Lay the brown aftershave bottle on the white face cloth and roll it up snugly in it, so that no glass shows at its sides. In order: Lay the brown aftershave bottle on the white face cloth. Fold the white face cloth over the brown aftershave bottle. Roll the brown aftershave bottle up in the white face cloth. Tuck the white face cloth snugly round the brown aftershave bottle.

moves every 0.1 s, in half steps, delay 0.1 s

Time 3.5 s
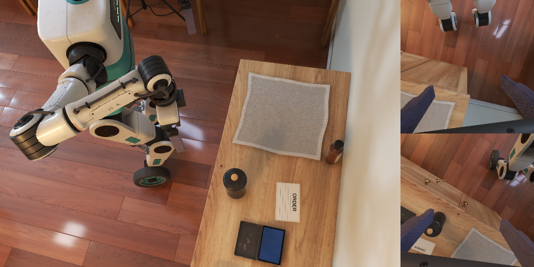C564 R452725358500600500486500599128e383669331 L460730463500600500486500599128e434666533

hold
B501500495
B505500482
B511500465
R501502497 B515499450
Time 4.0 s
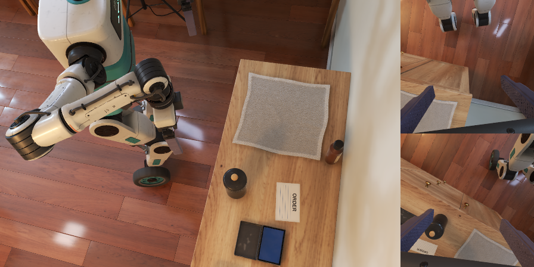C564 R450725355500600500490500599128e381669331 L461730460500600500490500599128e436666532

R499502498 L501500497 B518499440
B519499435
L499500498 B519499435
B518499441
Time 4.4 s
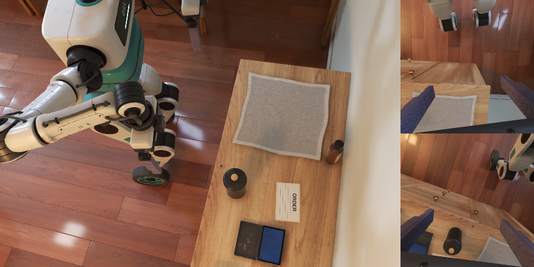C564 R438725342500600500508500600128e366669330 L468730442500600500508500600128e456666519

B515499452
B510500466
R500498500 B504500483
L499500503
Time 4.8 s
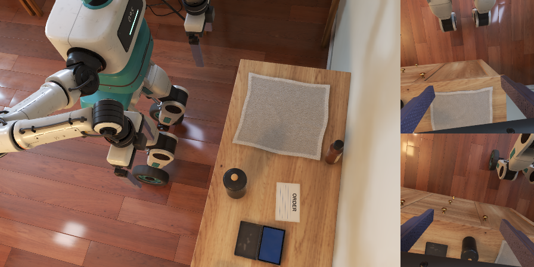C564 R428725333500600500521500598128e354669332 L471731429500600500522500598128e471666505

R501500502
L501500502
hold
hold
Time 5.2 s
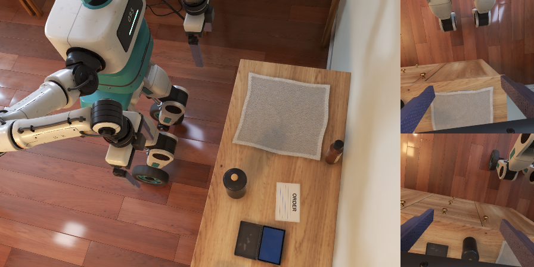C564 R428725334500600500521500598128e354669332 L471731429500600500521500598128e471666504

R513500499501498491460 L507500501497492503460
R530500498502496480460 L518500506494482507460
R556498498504492464460 L532502508491468510460
R581498496505490450500 L544502512487456514500
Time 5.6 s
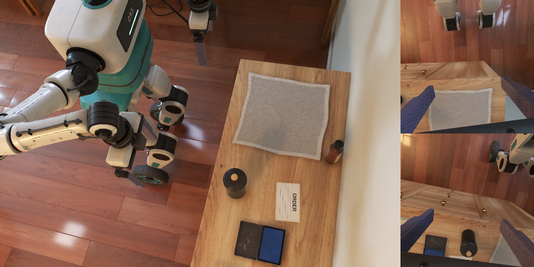C564 R432725333511599501519497598128e352672331 L474730430497600497512504599118e472667506

R606498499506488443500 L552502515483448516460
R623496504505486441468 L558502514482444519460
R631494507505488446500 L561502515482442519460e506520554
R635494510506488454500 L561500515482442519460e501518554
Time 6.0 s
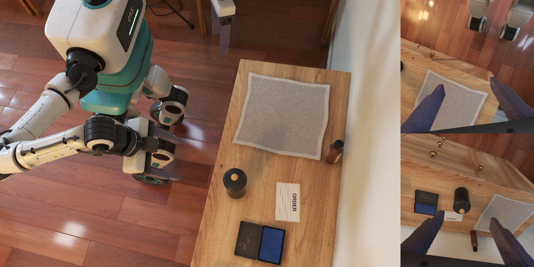C564 R456725334550586509506487599088e350686326 L486731433488597481471515595088e475672517

R636494514506490458500 L563498515482442519500e501520549
R633496515504496464500 L563500515482442519461e501522548
R623496517503500471500e607612470 L560500514482446519500e499520544
R613498520501504478500 L556500513483450516500
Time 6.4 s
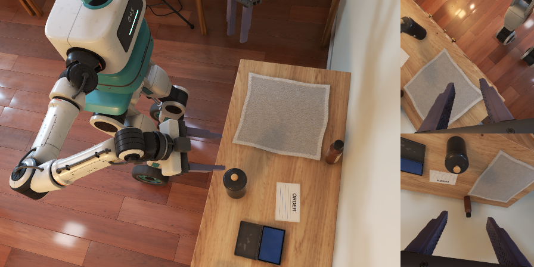C564 R485724337571568516495482598075e364702318 L499731436487592462431519570048e475677528

R613500521497508484500 L553500512485452515500
R618502526495512487500 L553500512485452515500
R622502531492516492500 L546500511488458514500
R621502535491520495500 L532500508491472510500
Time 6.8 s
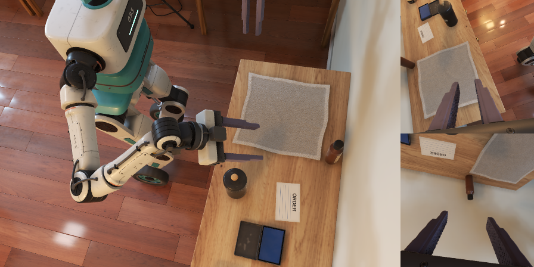C564 R510724343579560510499485599075e393724318 L511731439493585448409516538030e475681536

R617502540490522498500 L517500504495486504500
R613504541489524500500 L507500501
R606506540487526501500
R597506539487524501500
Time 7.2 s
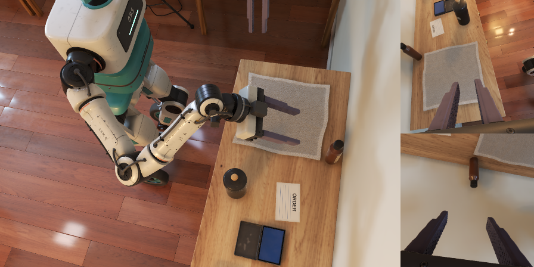C564 R536724352580560493514492599075e422727330 L514731440495583445405514528030e474682539

R577506533489520500500
R550506520491516499500
R525506507496510500500
R509504501
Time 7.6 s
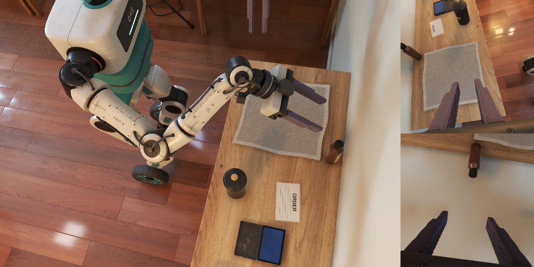C564 R551724359578559478527500596075e439723344 L514731440495583445405514528030e474682538

hold
hold
hold
hold
R499502498
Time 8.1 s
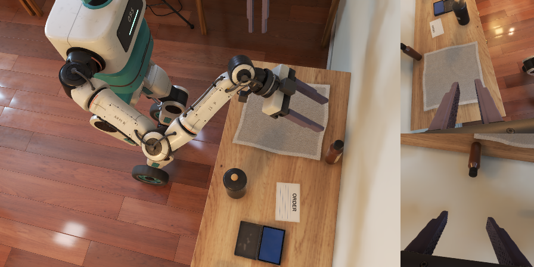C564 R551724358578559478528500596075e440723345 L514731440495583445405514529030e474682538

R499508498e498504496 L500508500e498502501
R500520500e498516496 L500520500e498514501
R500532500e499530498 L500530500e498530501
R500542500e500540500 L500540500e499540503
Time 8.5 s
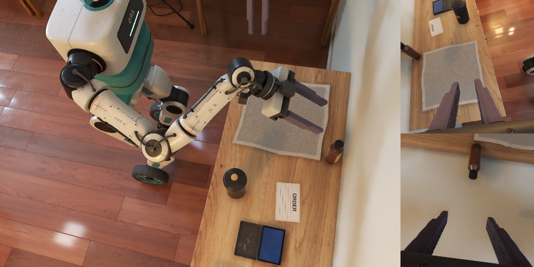C564 R551728358578559478528500596075e440724345 L514734440495583445405514529030e474683538

R500550500e497546499 L500550500e501546502
R500550500e497546499 L502550499e501546502
R500544500e500542500 L502544499e501542502
R500534500e500536500 L500536500e498536501
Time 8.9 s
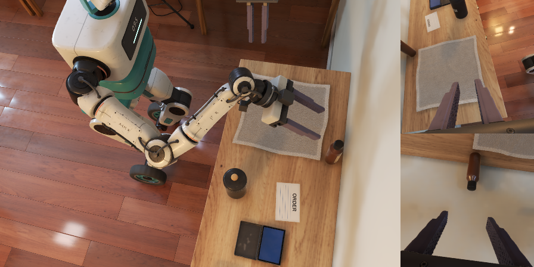C564 R551738358578559478528500596075e440734345 L514744440495583445405514529030e474693539

R500536500e500538500 L498536501e498538501
R499540498e500540500 L500540500e498540501
R500542500e500542500 L502542499e500542500
R500540500e500540500 L500540500e500542500
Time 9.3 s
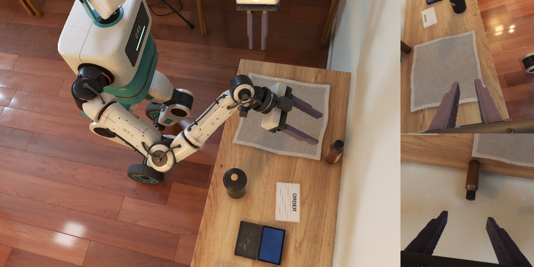C564 R551747358578559478528500596075e440743345 L514753440495583445405514529030e474701539

R500538500e500540500 L500538500e498540501
R500540500e500542500 L500540500e498540501
R500542500e500542500 L500542500e501542502
R500538500e500538500 L500538500e501540502
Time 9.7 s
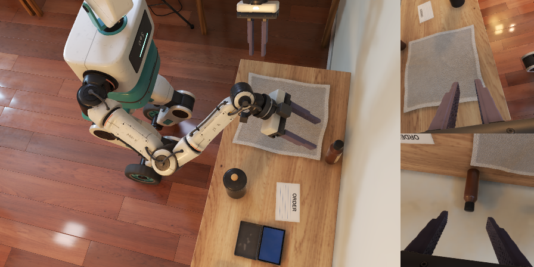C564 R551756358578559478528500596075e440752345 L514762440495583445405514529030e474711539

R500536500e500536500 L500536500e498536501
R500534500e503536501 L500534500e498536501
R500526500e503532501 L500526500e497534499
R500514500e503518501 L500514500e497520499
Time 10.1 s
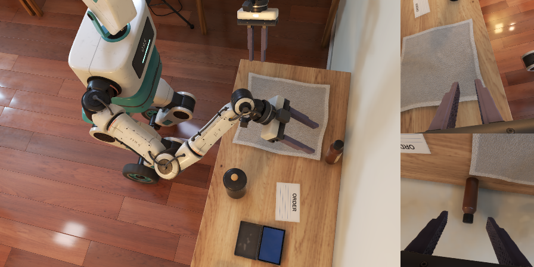C564 R551764358578559478528500596075e440760345 L514770440495583445405514529030e474719539

hold
hold
hold
hold
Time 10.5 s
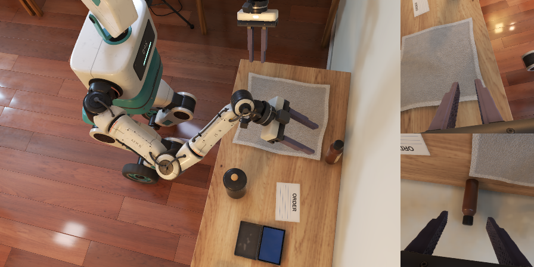C564 R551765358578559478528500596075e440763345 L514771440496583445405514529030e474721538

hold
R508508499
R517520499
R532536497
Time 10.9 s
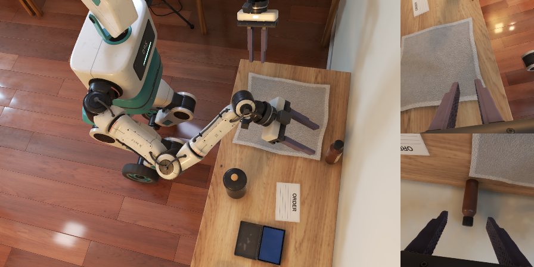C564 R552766358578559478528500596075e440763345 L514771440495583445405514529030e474721538

R543546495
R551552492
R550554490
R547552487
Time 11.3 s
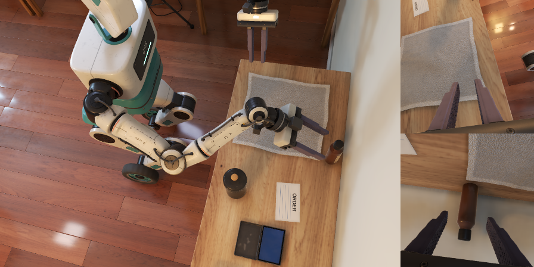C564 R562776357578559478528500596075e443765350 L514771440495583445405514529030e474721538

R540546487
R533536490
R525526494
R517516495
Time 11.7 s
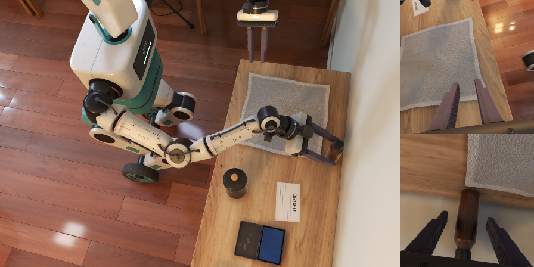C564 R570786354578559478528500596075e447766355 L514771440495583445405514529030e474721538

R510510498
hold
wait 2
R500502500500500500460
R500502500500500500460
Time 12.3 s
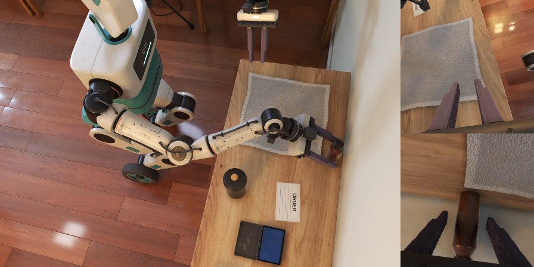C564 R572787354578559478528500596075e448766357 L514771440495583445405514529030e474721538

R500500500500500500460
hold
R500500500500500500460
R500500500500500500460
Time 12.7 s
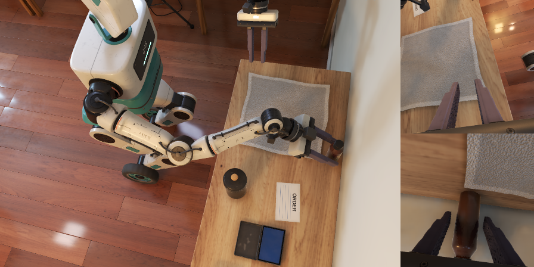C564 R572787354578559478528500596052e448766357 L514771440495583445405514529030e474721538

R500500500500500500490
R500500500500500500490
R500500500500500500490
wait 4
R498492501
R494480501501502502500
R490456502506504504500 L500500500
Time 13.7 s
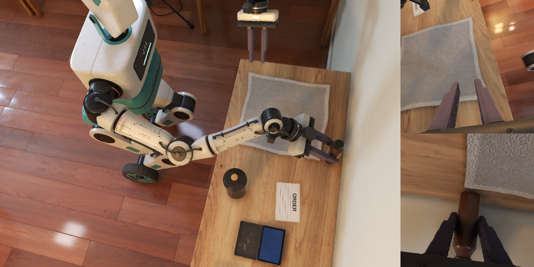C564 R572787354577559477528500596041e448766357 L514771440495583445405514529030e474721538

R483438507513510505500
R473430514520516511500
R466434521528522514500
R457450531534528518500
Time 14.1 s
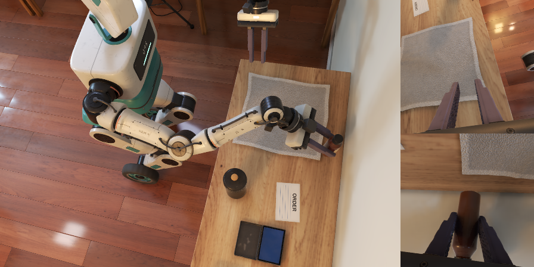C564 R567774356571567478537491592041e450759359 L514771440495583445405514529030e474722538

R450470541537532521500
R445486549540534522500
R442494553542534523500e508468523
R443500555542534523500e505472517
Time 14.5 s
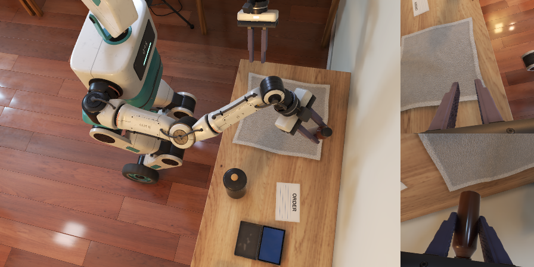C564 R556768365555582485561474575041e453749365 L514771440495583445405514529030e474722538

R444500557542534523500
R443506559542534523500
R444510558542534523500
R445518556541534524500
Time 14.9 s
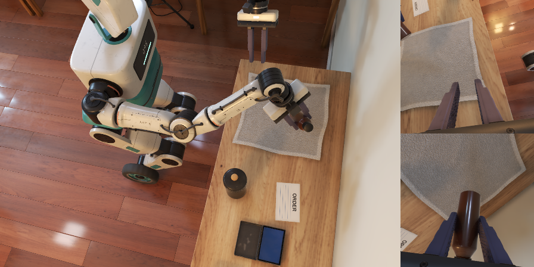C564 R543769378537593501582466546041e455745369 L514771440495583445405514529030e474721538

R445522556542532523500
R446526558542532523500
R450526556542534523500e491548484
R452526555542534523500e485546469
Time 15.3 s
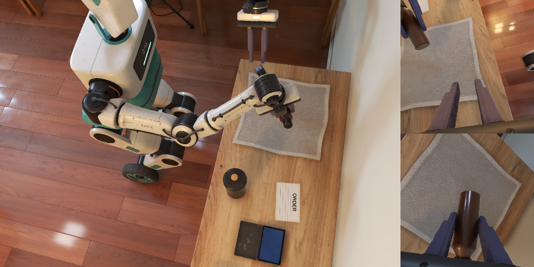C564 R532774390524594524595473513041e455752369 L514771440495583445405514529030e474721538

R453528553540532522500e478546457
R463536551537530521500e475550463
R475544548535528520500e474552470
R487546540528522514500e477546477
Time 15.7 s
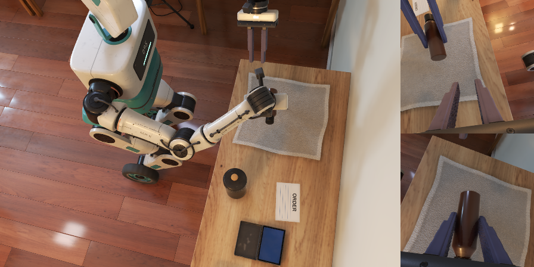C564 R523781402517588545598489484041e450763361 L514771440495583445405514529030e474722538

R495542530522516510500e482540488
R502532521516510506500e490530498
R503522512508506503500
R502510504503502501500
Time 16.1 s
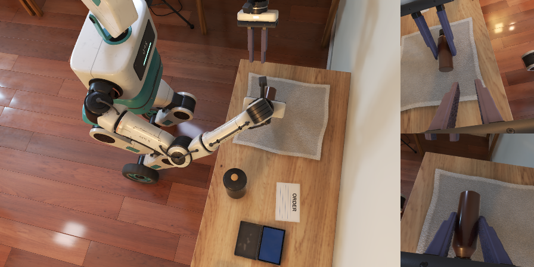C564 R522789408517581556596499472041e447772359 L514771440495583445405514529030e474722538

R501502502
hold
R500500500500500500500
hold
R499506498
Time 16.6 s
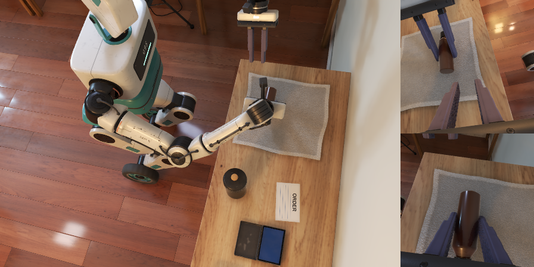C564 R522790408517581556596500472041e446773359 L514771440495583445405514529030e474722538

R499514498
R499522498
R499524498
R499520498
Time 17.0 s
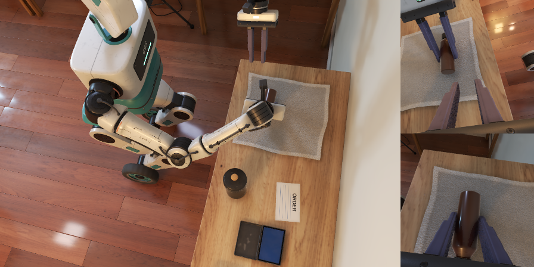C564 R522793408517581556596500472041e446775359 L514771440495583445405514529030e474722538

R500512500
hold
hold
R500502500500500500517
hold
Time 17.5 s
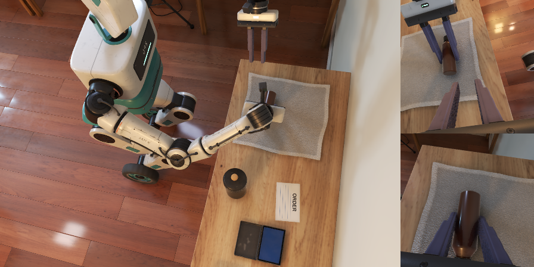C564 R522796408517581556596500472041e445776358 L514771440495583445405514529030e474722538

hold
hold
R500500500
R498490496
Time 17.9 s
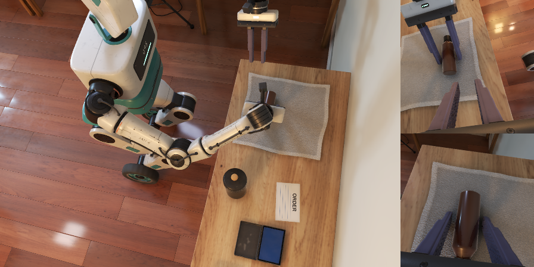C564 R522796408517581556596500472058e445776358 L514771440495583445405514529030e474722538

R499478492 L500502500
R496462486 L496508500508498499500
R492450482498500501500 L494520501518498497500
R482450473493500503500e501464482 L487536499534496494500
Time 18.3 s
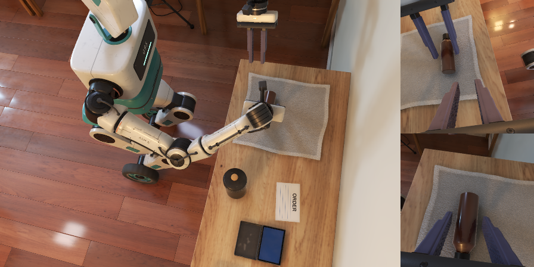C564 R521790406517581556596500472058e445774358 L514772440496585448405513528030e474721538

R470462465484500504500e492458466 L480552500547494493500
R452484453472500505500e482456451 L478556500553494493500
R436502447462500507500e473458446 L479552502553494493500
R426512442456502510500e468454444 L483540501541496494500
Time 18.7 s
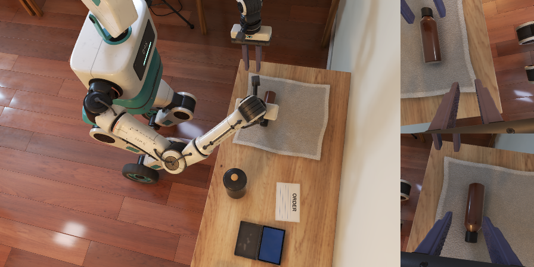C564 R513784397514590542596498471058e444765351 L510783440502598481404508528030e475713523

R423514441455502511500e467448449 L489526500526498495500
R426514442457500512500e469448457 L496512502513500499500
R434512448461500510500e473448466 L500502500504500500500
R451508462471500508500e479456476
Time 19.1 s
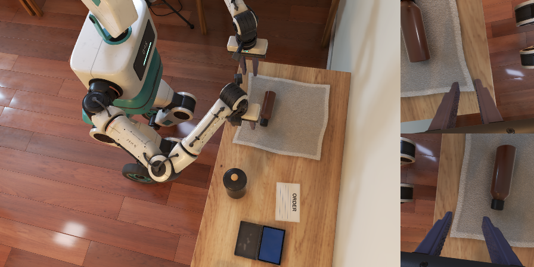C564 R497787384508599510596495471058e437755340 L508788440505600498404505528030e474711510

R468506477483500505500e489472489
R486502487493500503500e494486496
Re500494500
hold
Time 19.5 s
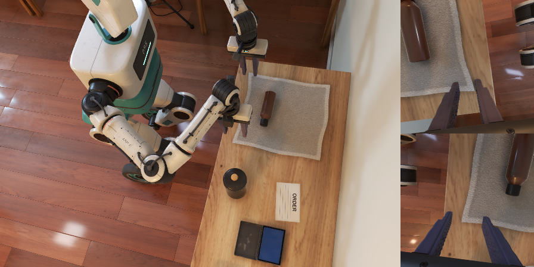C564 R491788380505600498596494472058e433748336 L508788440505600499404505528030e474711509

R501500502500500500500
R501502502500500500472
R500508500 L500508500
R500516500e497498497 L500516500
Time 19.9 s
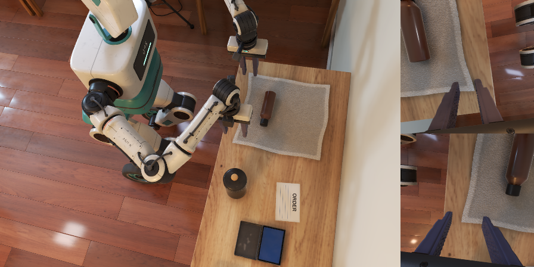C564 R491788380505600498596495472058e434748336 L508788440505600498404505528030e474711509

R500526500e490490491 L498528501
R502532499e490490491 L498534501
R501532497e493494494 L500534500
R500528500e493498494 L500528500
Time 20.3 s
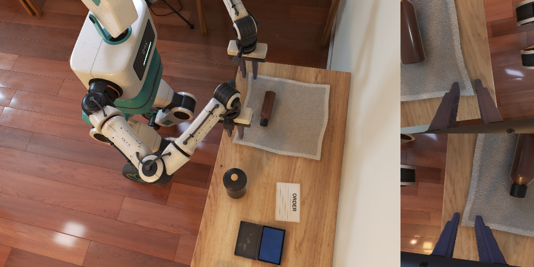C564 R491794380505600498596495472030e432747335 L508794440505600499404505528030e475713509

R500522500 L498522501
R500518500 L498518501
R500512500 L502512499
R500508500 L502508499
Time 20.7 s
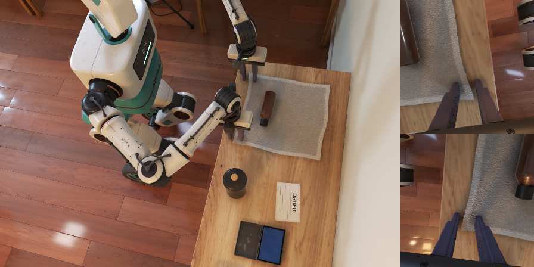C564 R491799380505600498596495472030e431747334 L507799440505600499404505528030e477715509

hold
hold
R500506500501500502470 L500506500500500500470
hold
